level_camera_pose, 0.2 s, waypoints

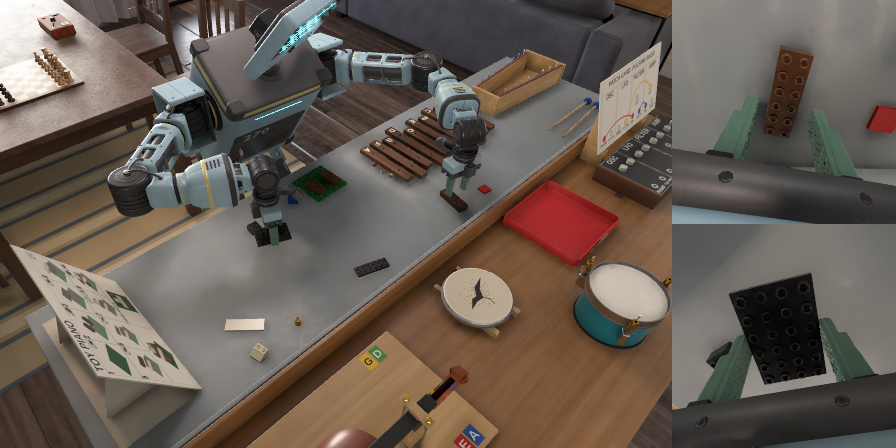R -177 978 939, 1 100 -1, 32 -1 -95, 63. L 368 983 1127, 0 100 0, 86 0 51, 46. Base. Camera 1039, 0 71 70, 100 0 0
R456745485501600499532499405063 L592746532500600500586500551046 B500500500

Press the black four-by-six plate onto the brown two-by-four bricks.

R463745499501600500541499409053
